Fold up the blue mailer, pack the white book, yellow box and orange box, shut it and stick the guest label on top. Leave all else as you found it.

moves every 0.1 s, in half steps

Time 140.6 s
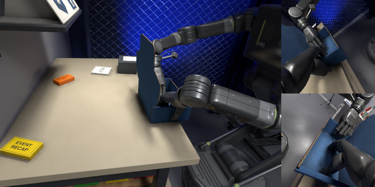C531 R528605423503600499517499401079t516498625i521590626m505594625r488595621l473596606e569550504 L538601384497599512521513403022t516464623i521428625m504426625r487427621l473426609e615569343

L499498502507500501500t501488496i500509498m500503499r500502500l500501500
L500498500512500502500t501487495i500510498m500503499
Rt500508501 L500498500513500503500t501486495m500503499l500501500
Rt500509501i500499500 L500498500513500503500t501485495i499510498m500503500r500502500l500502500
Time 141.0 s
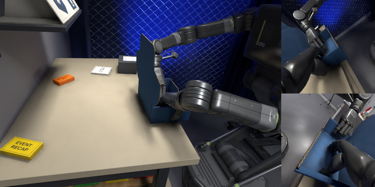C531 R528605423503600499517499401080t516497625i521591626m505593625r488595621l473596606e569550504 L538601384496598520521520404020t516463623i521429625m504428624r487428621l473427609e616570343

L500496500513500503500t501484494i499511498
L500496500510500503500t502482493i499512497m500503499r500503500
Lt502481493i500513497m500504499l500501500
Rt500508501 Lt502480492m500505499r501504499l500501500
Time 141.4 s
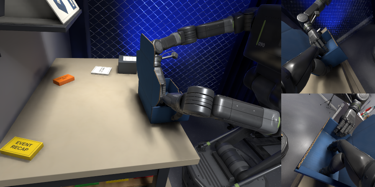C531 R528605423503600499517499401079t516497625i521590626m505593625r488595621l473596606e569550504 L538601384494597525521526406019t515463623i521430625m504429625r487429622l473429609e617571343

Ri500501500 Lt502479491i500514496
Rt499507501 Lt502478491i499515496m500505499r501504499l500502500
Rm499499501 Lt503477490r500504499
L499496502504500501500t503476489i499516495m500506498
Rt500508501i500499500 L500496500507500501500t503474488
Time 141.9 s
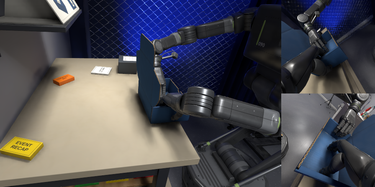C531 R528605423503600499517499401080t516497625i521591626m504593625r488595621l473596606e569550504 L538601384494596527520528406018t515463623i521430625m504429625r487430621l473430609e617572343

Rt500509501 L500496500510500500500
L500496500512500502500t503473487i500517495m500506498r500504499l500502500
L500496500512500502500
L500496500510500503500
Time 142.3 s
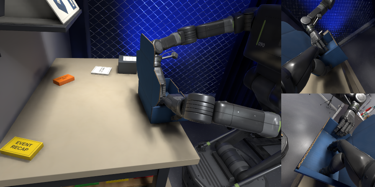C531 R528605423503600499517499402080t516497625i521590626m504593625r488595621l473596606e569550504 L538601384493594533520534408015t515462622i521432625m504431624r487431621l473430609e618572344

Rt500507501i500501500 L499494502t504473487i499516495r501504499
L499494502504498501500l500502500
L499494504t503473487m500505498r500504499
Lm500504499l500503500
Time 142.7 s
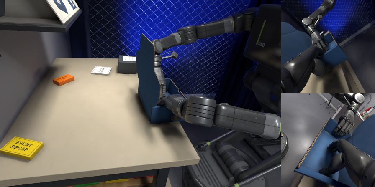C531 R528605423503600499517499402080t516497625i521591626m504593625r488595621l473596606e569550504 L538601384492593535520536409013t515461622i520434624m504433624r488432621l472431609e618573344

hold
L499494504497500500500t504473487
L498496506484500497500l501503500
L498498509472500493500
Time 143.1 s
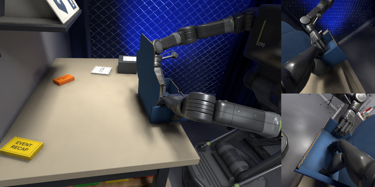C531 R528605423503600499517499402080t516497625i521591626m504593625r488595621l473596606e569550504 L538601384493596528520529407012t515461622i520434624m504433624r487433621l473432609e618572343

L497500510465500492500
L497502510463500491500t504472487i500514496m500504499
L498506509463500491500l500502500
L498508509463500491500i500514496l499502500
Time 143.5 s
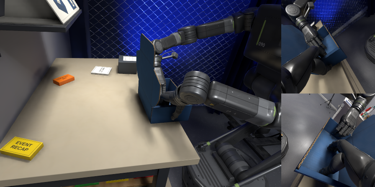C531 R528605423503600499517499402080t515497625i521591626m504593625r488595621l473596606e569550504 L538601384499600505521505402011t516461623i521435624m504434623r487434620l473434609e614568343

L499512507468500492500t504471485
L498516506472500493500t503470485l499500500
Rt500508501i500499500 L499520504478500495500
L500524503485500496500
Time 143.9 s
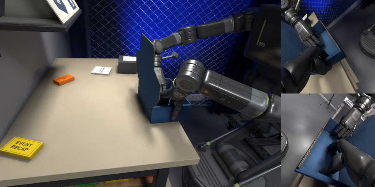C531 R528605423502600499517499401080t515498625i521591626m504594625r488595621l473596606e569550504 L538601385502599488521488403012t516462624i521436624m504435623r487435620l472435609e610565345

L500528500488500496500
L500532500490500497500t504469484i499514496m500504499r500502500l500499500
L500536500490500497500
R501526506t501507501 L500540500491500495500
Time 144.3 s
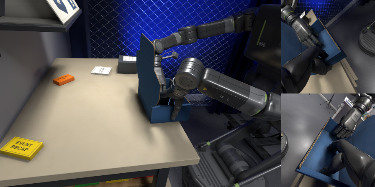C531 R528605423502600499517499401079t514498625i521591626m503594625r488595621l473596606e569550504 L537602385502599484521484404012t516463624i520436623m504435623r487436620l472434609e609564346

Ri500501500
hold
hold
hold
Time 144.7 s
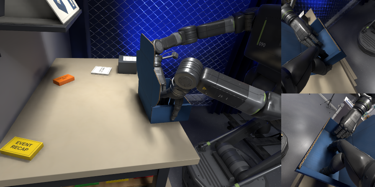C531 R528605423502600499517499401080t515498625i521591626m503594625r488595621l473596606e569550504 L537602385502599484521484404010t516462623i520437623m504436622r487436620l472434609e609564346

Rt501508501i500499500 L501536498
L501536498
L501538498
L500538500
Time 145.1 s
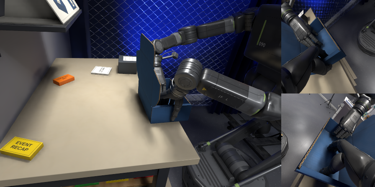C531 R528605423502600499517499401079t515498625i521591626m504594625r488595621l473596606e569550504 L538604384503599483521483404007t516460623i520439623m504437622r487436620l472434609e609565346

L500538500r500502500l500501500
Rt500507501i500501500
Rt500506501 L501522506t503473486
Rm500500501 Lr500502500
Ll500499500
Rt500507501m500499501
Rt500508501i500499500
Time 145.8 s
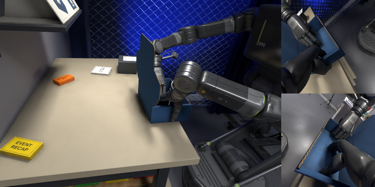C531 R528605423502600499517499401080t515497625i521591626m504593625r488595621l473596606e569550504 L538605384503598483521483404004t516459622i520440623m504438622r487438620l473435609e609565346

L501524506r500499500l500501500
L501526506
L501528506
L501530506r501502500
hold
Rt500507501i500501500
Lr500499500l500499500
hold
L501530506497500497500
Rt501508501i500499500
Lr500501500l500501500
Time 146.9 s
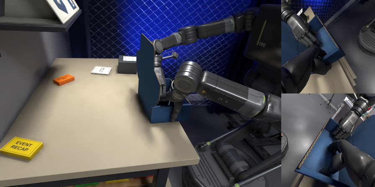C531 R528605423502600499517499401080t515497625i521591626m504594625r488595621l473596606e569550504 L538605384503598483522483404005t516459622i520441622m504438622r488438621l473434609e609565346

R501510506t501517501i500493500m500495501r500493500l500493503
R502484504t501530499i500487500m501492500 L500530503
R499452502t502538497i500483500m501489500 L502530501
R497422500t502531494i500483498m501488499r500494500l500494501 L504528498r500499500l500499500e505502497
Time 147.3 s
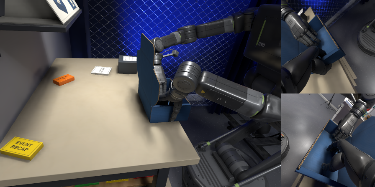C531 R528601424504600500517499401045t516523625i521579626m504586625r488589621l473590609e568548505 L537605384503599483521483404004t516459622i520441622m504438622r488439621l473435609e609565346

R499414502497502500500t502528490i500478495m500481498r500489500l500490500 L507528495
R503434500496504499500t499492502i500498500m500498501r500496500l500497500 L508528493
R503468500t498491504i500499501m500497501r500493500l500496499e497484510 Li500509498r500502500
R500492500500502500500t498492505i500498502m500497501r500491500l500493500
